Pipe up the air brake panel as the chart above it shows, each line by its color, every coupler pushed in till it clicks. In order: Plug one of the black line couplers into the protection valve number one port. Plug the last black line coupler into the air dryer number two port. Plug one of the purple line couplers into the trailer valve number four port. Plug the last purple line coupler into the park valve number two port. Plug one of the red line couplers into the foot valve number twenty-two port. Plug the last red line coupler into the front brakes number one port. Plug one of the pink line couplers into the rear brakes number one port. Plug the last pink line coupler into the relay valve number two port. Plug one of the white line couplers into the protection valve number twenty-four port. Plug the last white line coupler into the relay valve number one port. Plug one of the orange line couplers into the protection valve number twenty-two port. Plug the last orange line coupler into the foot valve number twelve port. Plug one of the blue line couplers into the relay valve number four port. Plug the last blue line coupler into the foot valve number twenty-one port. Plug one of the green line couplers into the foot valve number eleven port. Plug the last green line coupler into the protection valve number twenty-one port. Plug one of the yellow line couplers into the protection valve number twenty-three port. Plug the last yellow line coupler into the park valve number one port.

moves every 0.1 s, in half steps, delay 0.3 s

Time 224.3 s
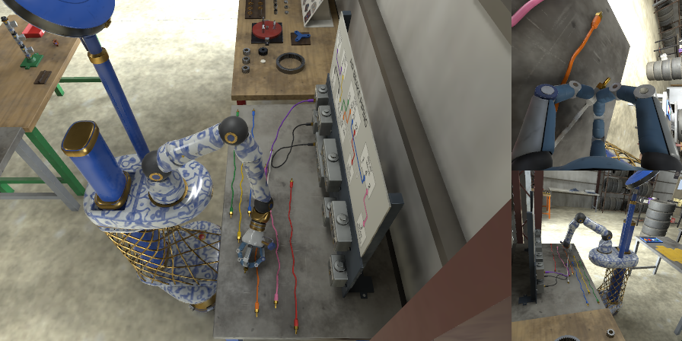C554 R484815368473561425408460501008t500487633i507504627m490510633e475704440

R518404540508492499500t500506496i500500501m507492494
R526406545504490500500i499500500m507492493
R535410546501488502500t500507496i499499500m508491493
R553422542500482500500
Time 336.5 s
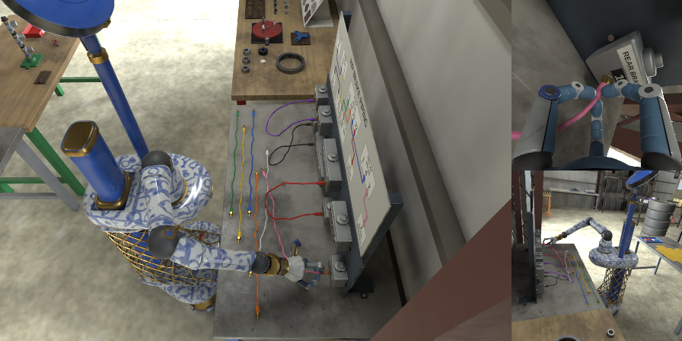C554 R550809356588548502525456414010t500491633i515508633m489507633e425738357

Rt500517487i480489483m520489481
Ri481489484
Rt500517486i480488483m521488480
Rt500519484i478487481m523487476
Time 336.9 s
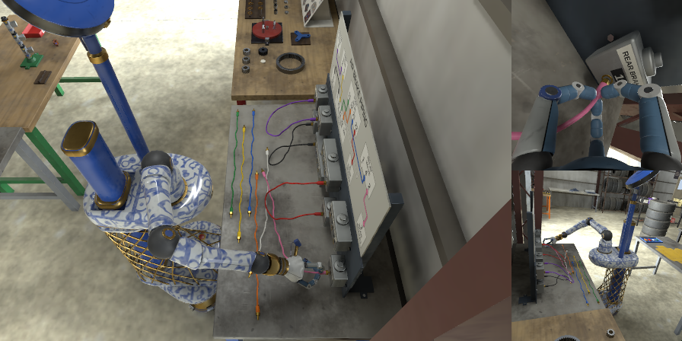C554 R550809356588547502525456414009t500491633i513508631m489506633e425738357

Rt500521482i476486479m525486473
Rt500522480i475486477m526485471
hold
hold
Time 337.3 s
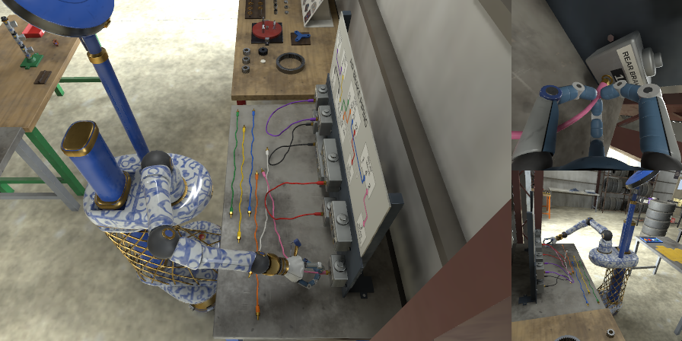C554 R550809356588547502525456414008t500491633i513507630m489506633e425738357

hold
R502498499
R504496498
R506494499
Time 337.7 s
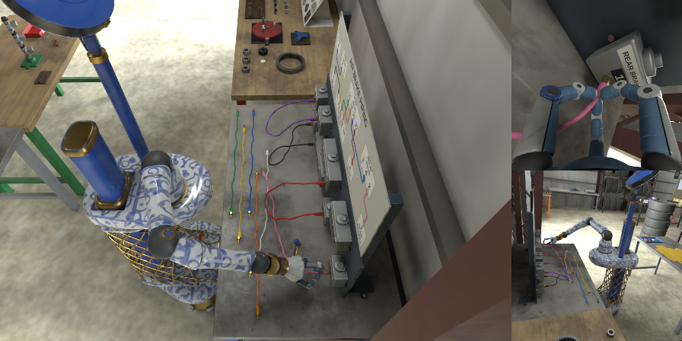C554 R550809356588548502526456414008t500491633i513508630m489506633e425738357

R510494498
R514496498
R519496498
R523496499
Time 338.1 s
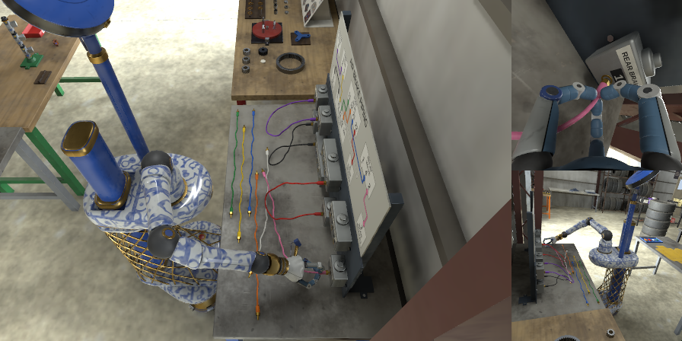C554 R550808356588548502526456414008t500491633i512508630m489506633e425737357

R525496498
R528498499
R526498500t500523479i478487480
hold
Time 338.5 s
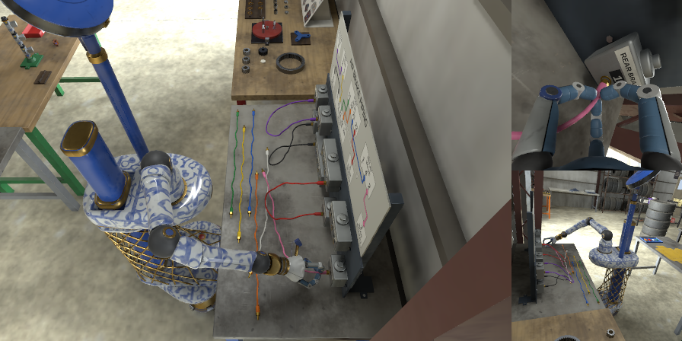C554 R551808356588548502526456414008t500491634i511506629m487505633e426737357

R519496498
R508496499
R499498498
R497498499
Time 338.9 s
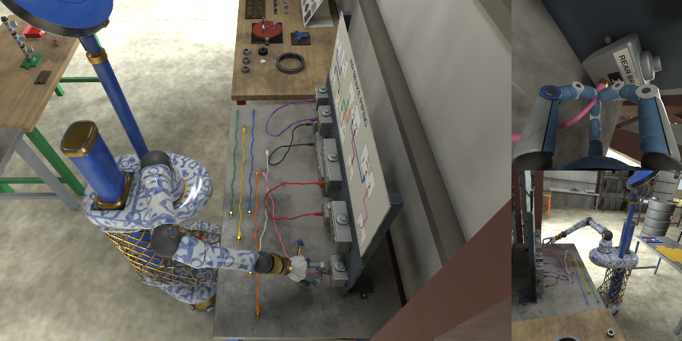C554 R552808356588548502526456414007t500490634i510506628m487504633e427737358

R500498500501500497500
hold
hold
hold
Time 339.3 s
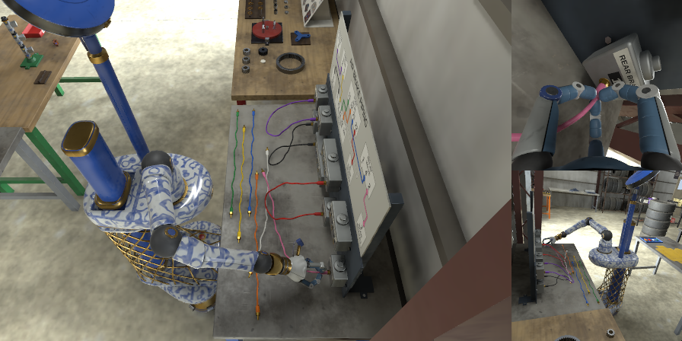C554 R552808356588548502526456414007t500491634i510506628m487504634e426738357

hold
hold
hold
hold
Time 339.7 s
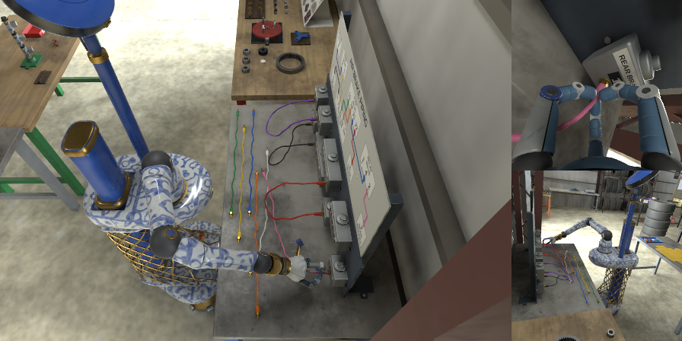C554 R552808356588547502525456414007t500491634i510506628m487504634e426738357

hold
hold
hold
hold
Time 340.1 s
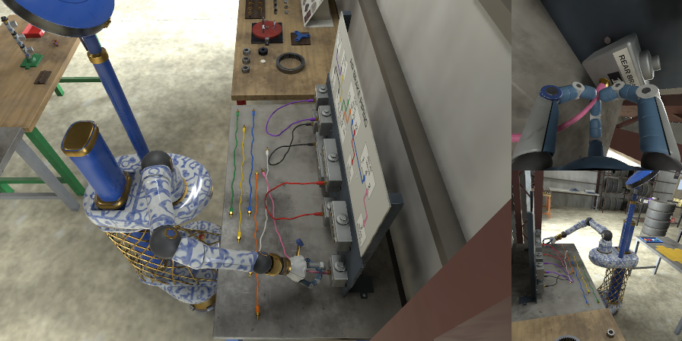C554 R552808356588547502525456414007t500491634i510506628m487504634e426738357

hold
hold
hold
hold
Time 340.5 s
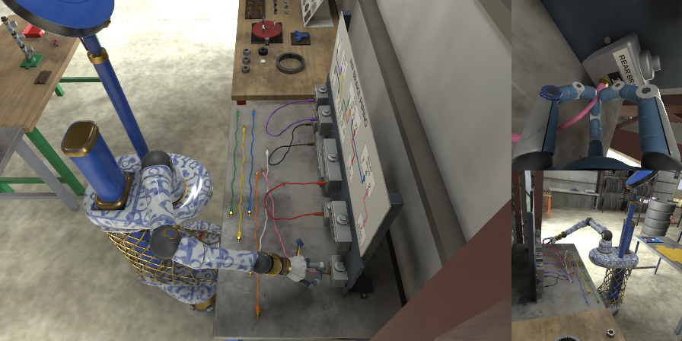C554 R552808356588547502525456414007t500491634i510506628m487504634e426738357

hold
hold
hold
hold
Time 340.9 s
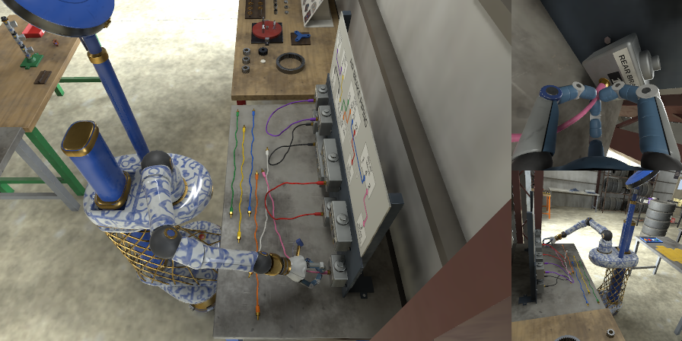C554 R552808356588547502525456414007t500491634i510506628m487504634e426738357

hold
hold
hold
hold
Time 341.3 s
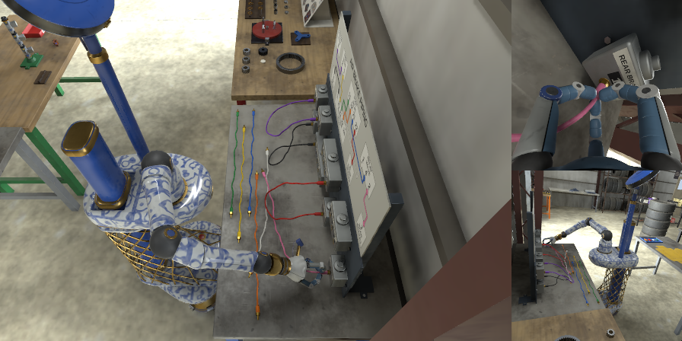C554 R552808356588547502525456414007t500491634i510506628m487504634e426738357

hold
hold
hold
hold
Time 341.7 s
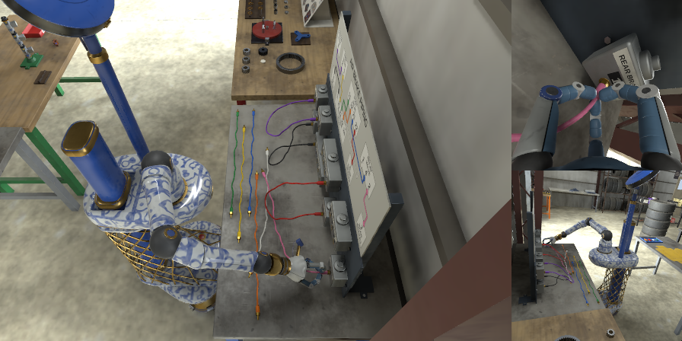C554 R552808356588547502525456414007t500491634i510506628m487504634e426738357

hold
hold
hold
hold
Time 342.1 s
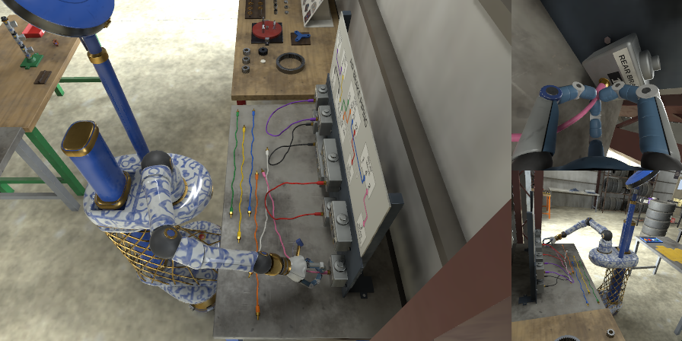C554 R552808356588547502525456414007t500491634i510506628m487504634e426738357

hold
hold
hold
hold
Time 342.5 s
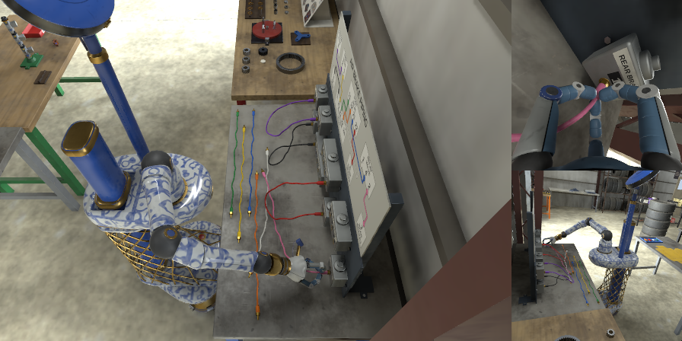C554 R552808356588547502525456414007t500491634i510506628m488504634e426738357

hold
hold
hold
hold
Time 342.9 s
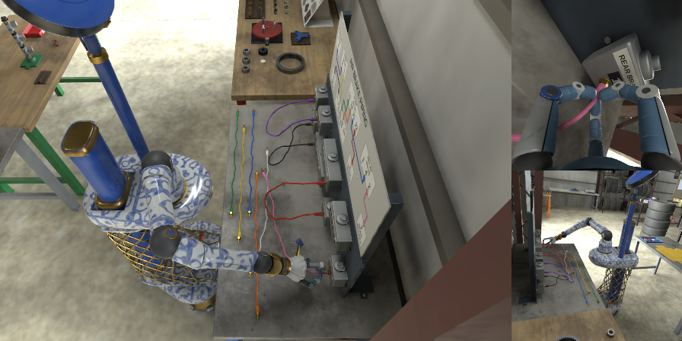C554 R552808356588547502525456414007t500491634i510506628m488504634e426738357

hold
hold
hold
hold
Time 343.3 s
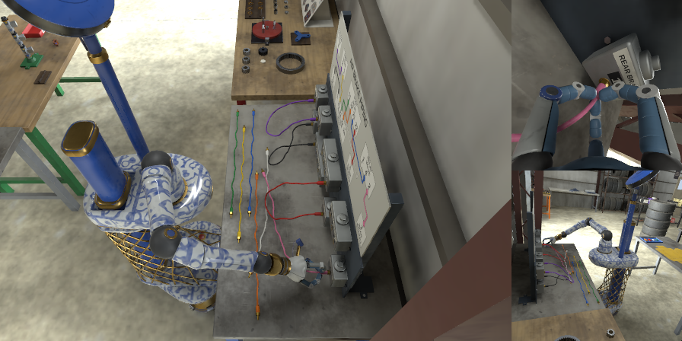C554 R552808356588547502525456414007t500491634i510506628m488504634e426738357

hold
hold
hold
hold
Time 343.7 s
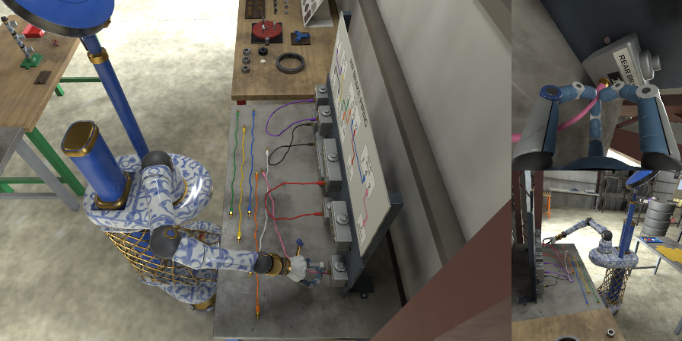C554 R552808356588547502525456414007t500491634i510506628m488504634e426738357

hold
hold
hold
hold
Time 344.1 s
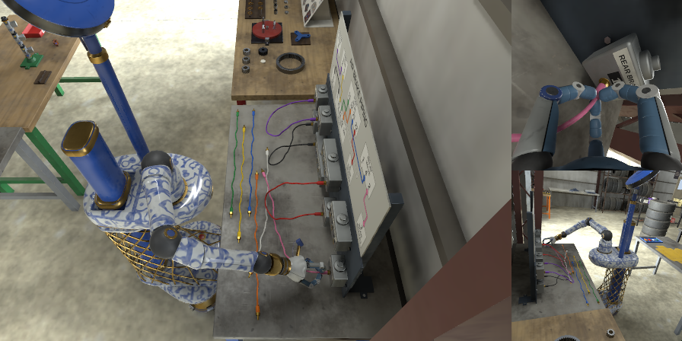C554 R552808356588547502525456414007t500491634i510506628m488504634e426738357

hold
hold
hold
hold
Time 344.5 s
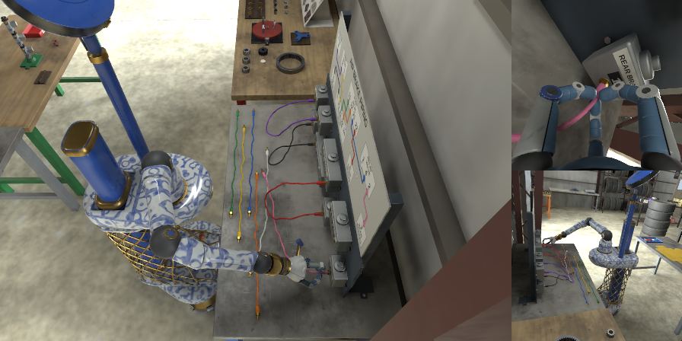C554 R552808356588547502525456414007t500491634i510506628m488504634e426738357

hold
hold
hold
hold
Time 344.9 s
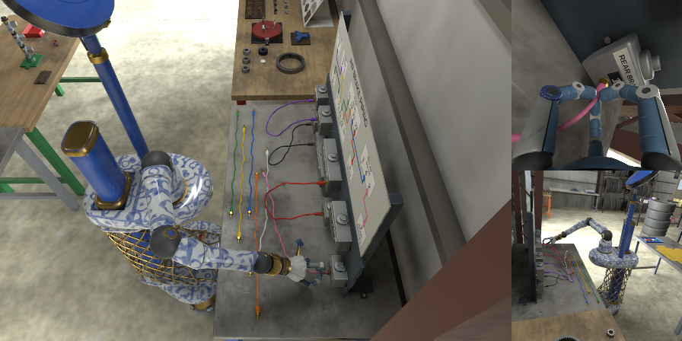C554 R552808356588547502525456414007t500491634i510506628m488504634e426738357

hold
hold
hold
hold
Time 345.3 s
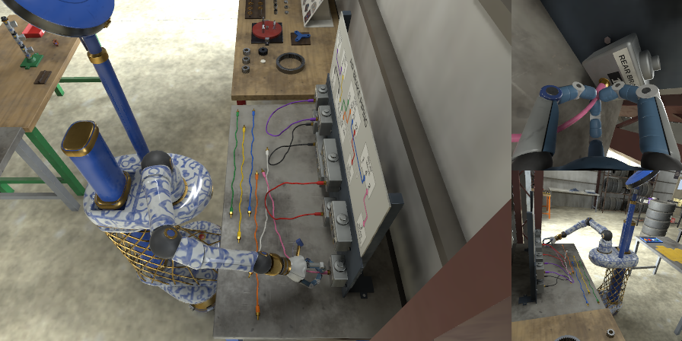C554 R552808356588547502525456414007t500491634i510506628m488504634e426738357

hold
hold
hold
hold
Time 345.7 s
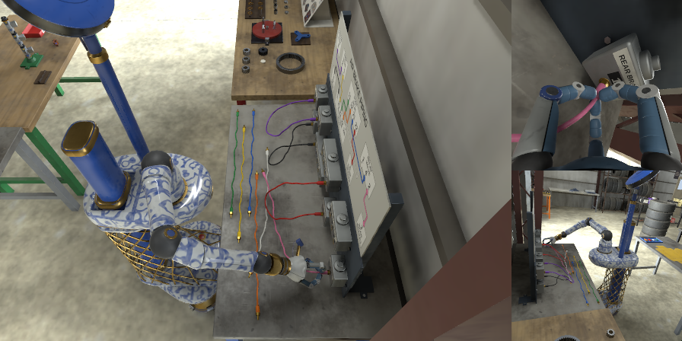C554 R552808356588547502525456414007t500491634i510506628m488504634e426738357

hold
hold
hold
hold
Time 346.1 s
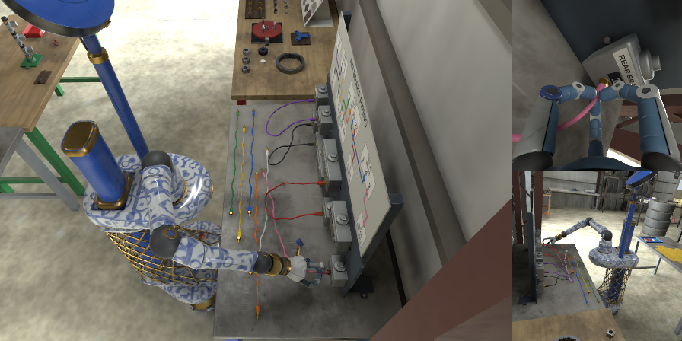C554 R552808356588547502525456414007t500491634i510506628m488504634e426738357

hold
hold
hold
hold
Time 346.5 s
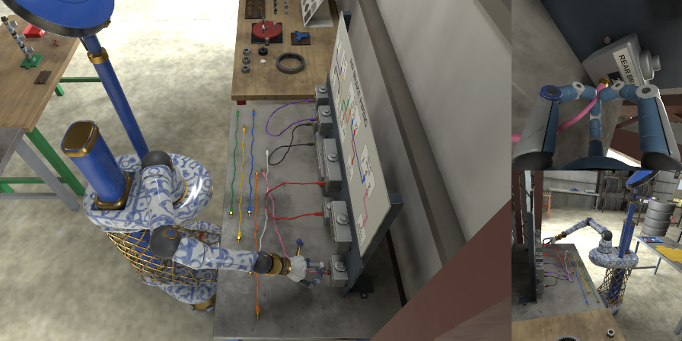C554 R552808356588547502525456414007t500491634i510506628m488504634e426738357

hold
hold
hold
hold
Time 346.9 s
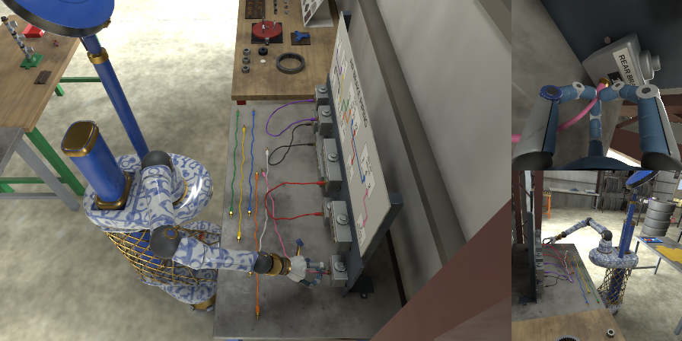C554 R552808356588547502525456414007t500491634i510506628m488504634e426738357

hold
hold
hold
hold
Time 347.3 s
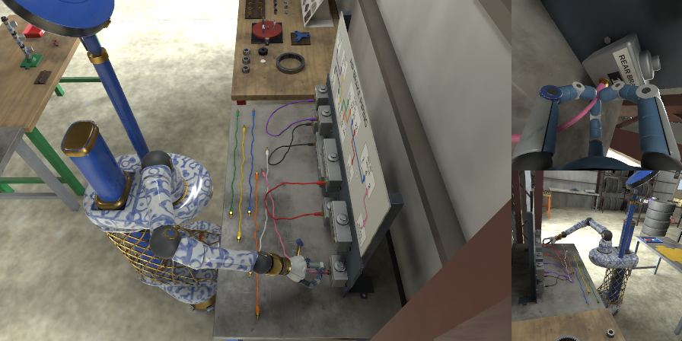C554 R552808356588547502525456414007t500491634i510506628m488504634e426738357

hold
hold
hold
hold
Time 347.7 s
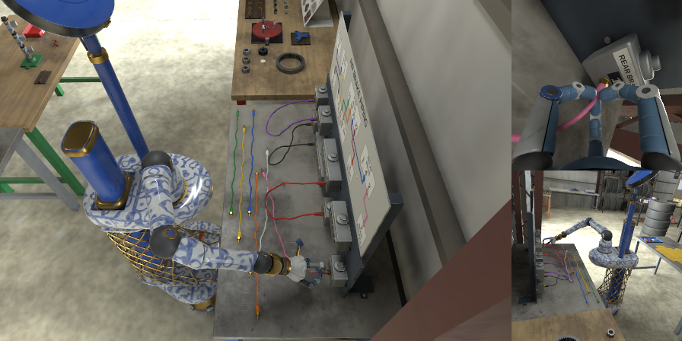C554 R552808356588547502525456414007t500491634i510506628m488504634e426738357

hold
hold
hold
hold
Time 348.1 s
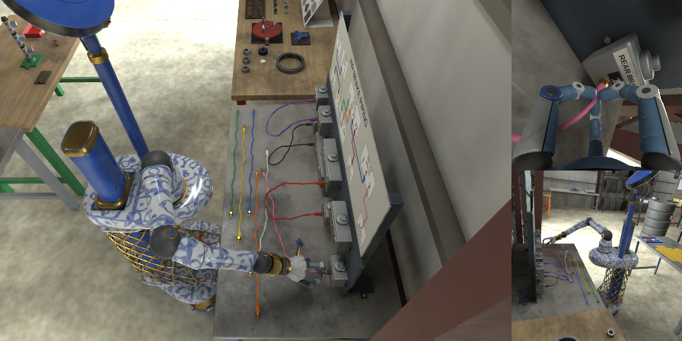C554 R552808356588547502525456414007t500491634i510506628m488504634e426738357

hold
hold
hold
hold
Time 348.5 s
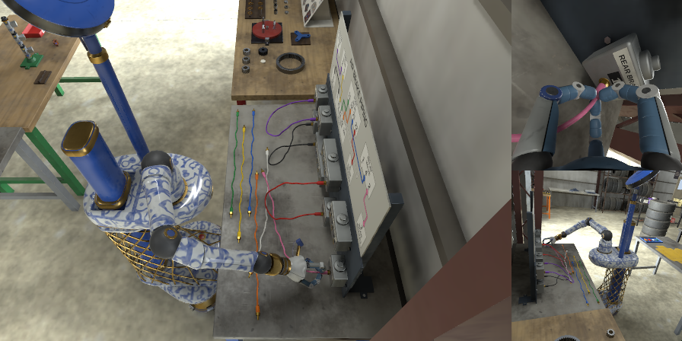C554 R552808356588547502525456414007t500491634i510506628m488504634e426738357

hold
hold
hold
hold
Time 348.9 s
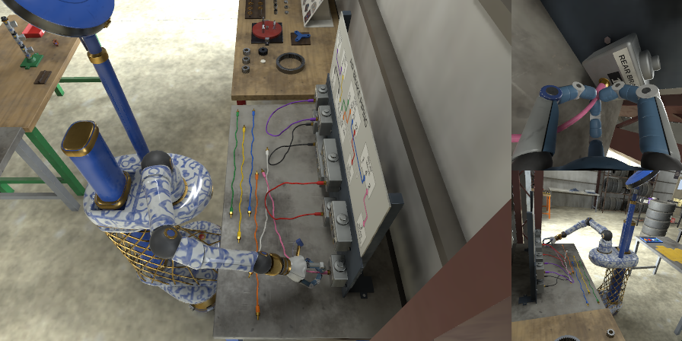C554 R552808356588547502525456414007t500491634i510506628m488504634e426738357

hold
hold
hold
hold
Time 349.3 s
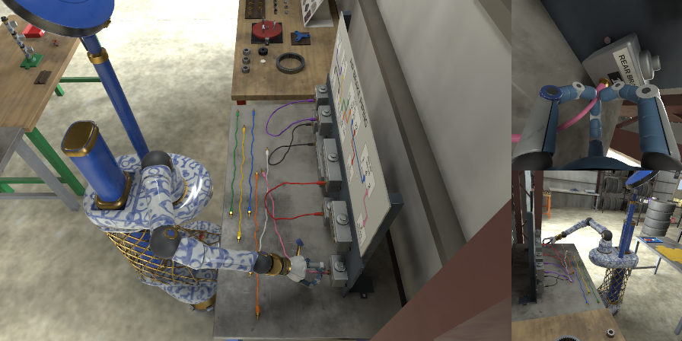C554 R552808356588547502525456414007t500491634i510506628m488504634e426738357

hold
hold
hold
hold
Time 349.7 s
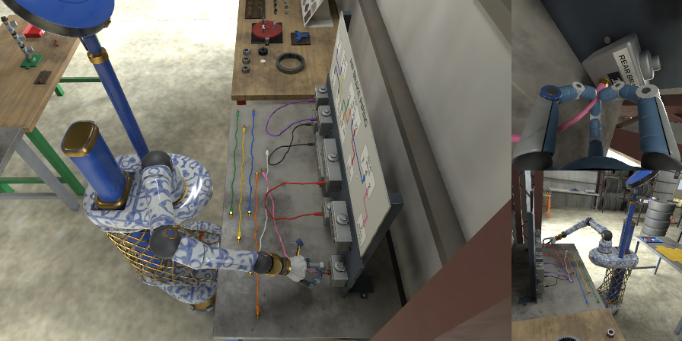C554 R552808356588547502525456414007t500491634i510506628m488504634e426738357

hold
hold
hold
hold
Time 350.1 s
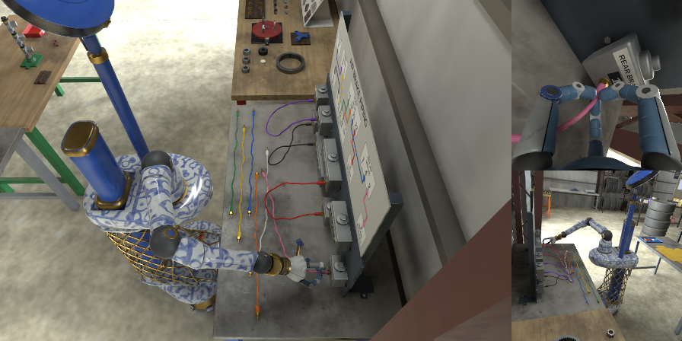C554 R552808356588547502525456414007t500491634i510506628m488504634e426738357

hold
hold
hold
hold
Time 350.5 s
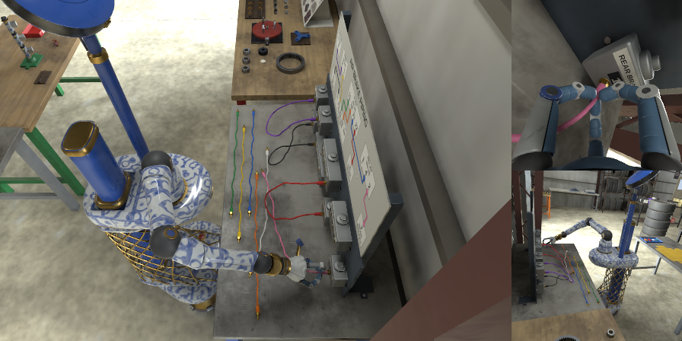C554 R552808356588547502525456414007t500491634i510506628m488504634e426738357

hold
hold
Rt500523479i478487481
Rt500514486i485491489m521491480
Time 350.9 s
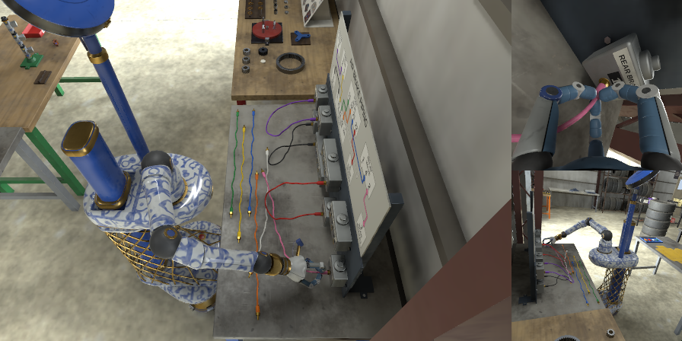C554 R552808356588547502525456414007t500491634i510506628m488504634e426738357

Rt500499494i498499499m506500493
Rt500489499i507504504m495506499
Rt500488499i509505504m493507499
Rt500490501i509505504m492506501
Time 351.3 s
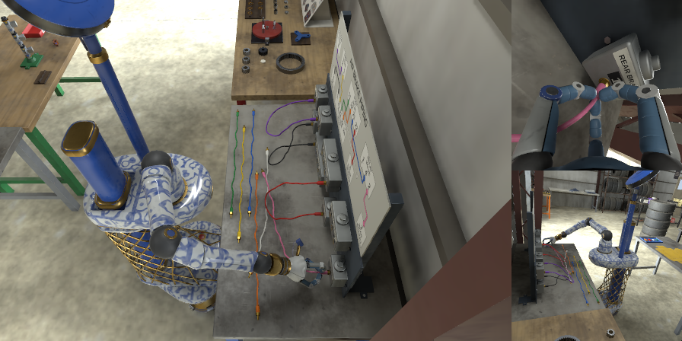C554 R552808356588547502525456414007t500490634i510506628m488504634e426738357

Rt500497501i504502502m496503501
Rm499501501
R496498500t500501500
R482490499
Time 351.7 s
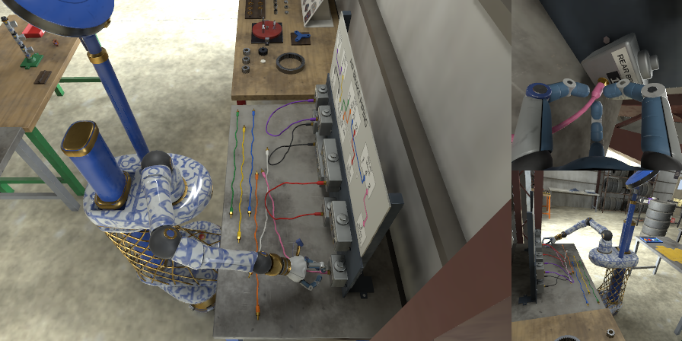C554 R552808356588547502525456414027t500478632i518510632m481511632e426738357

R469478498
R458468499
R450462504500498500500
R441458519500490504500
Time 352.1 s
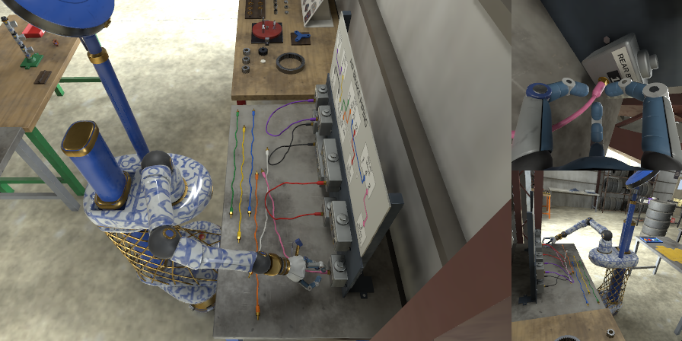C554 R550807356588547502525456414028t500479633i519511633m481511633e422736357

R434458540499480507500
R436466563498470512500
R441478580497462514500
R446484587497460514500
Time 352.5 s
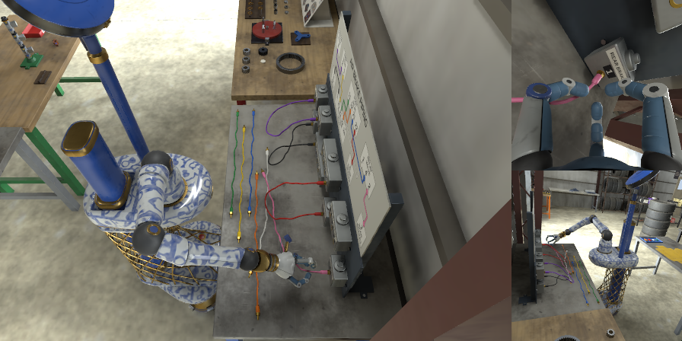C554 R538798359587549505529456415028t500479632i519511633m481511633e411727357

R446484587497458514500e468496501
R445486589496458515500e474496500
R445488589493458514500e486490504
R448488590493456514500e496484506
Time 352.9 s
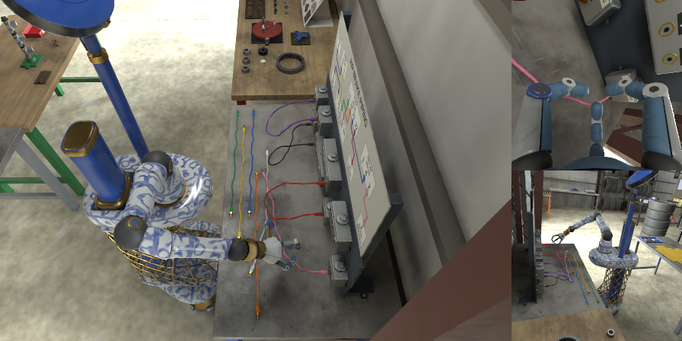C554 R525794377578557525554458427028t500479632i519511633m481511633e403722358

R449488592492456512500
R450488591492458512500
R451488593490458513500
R451490593490456511500
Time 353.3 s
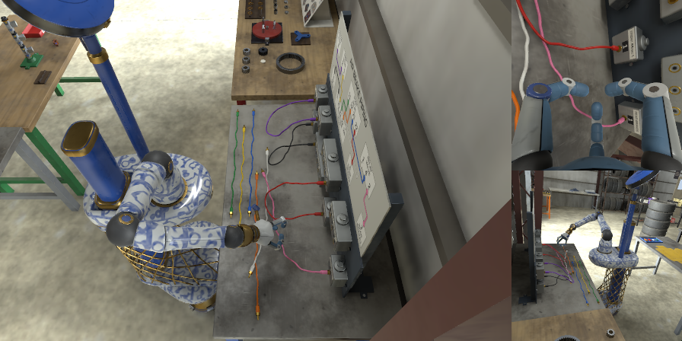C554 R512791399559567545579462452028t500479632i519511633m481511633e401718360

R452490595489456509500
R452490595489456509500e535478511
R453492597489456509500e546478515
R460500598486456508500e564476522
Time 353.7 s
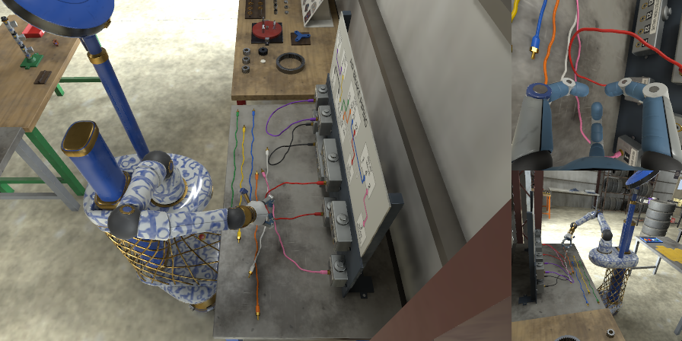C554 R503790417541574553591465478028t500479632i519511633m481511633e406711363

R472510602485456506500
R487522601485454505500
R504534599484456503500
R518544592486460502500
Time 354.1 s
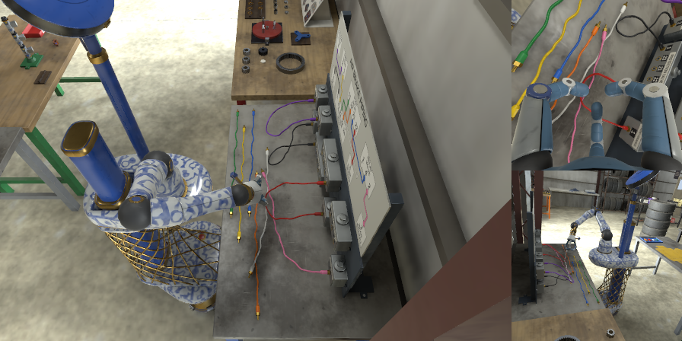C554 R493789438519581555595471511028t500479632i519511633m481511633e419705367

R529552588487462501500e627526560
R534556583487464499500e621536567
R537556580488466497500e609538575
R532554569489470496500e588536571
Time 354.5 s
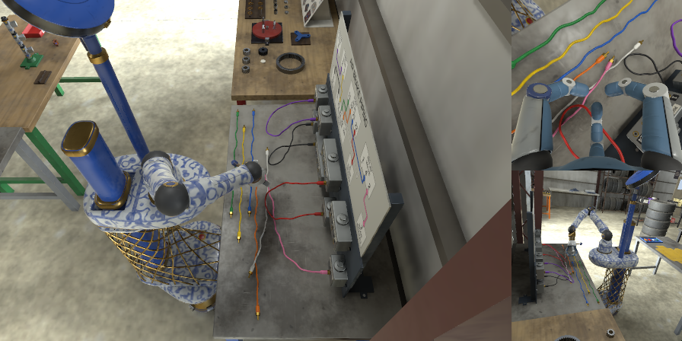C554 R495798458500587548587476543028t500479632i519511633m481511633e447707379

R525552552489478496500e568534560
R515546529494488496500e540526537
R505536511
R501518502
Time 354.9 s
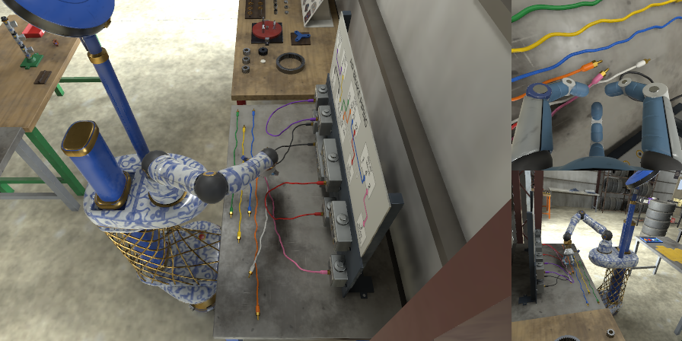C554 R502810474489591540573480565028t500479632i519511633m481511633e467716393

hold
R500500500500500500500
hold
hold
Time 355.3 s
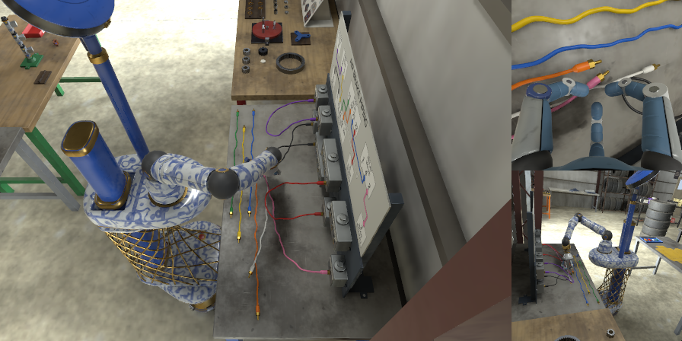C554 R503816477489592538571481568028t500479632i519511633m481511633e470718395

hold
hold
hold
hold
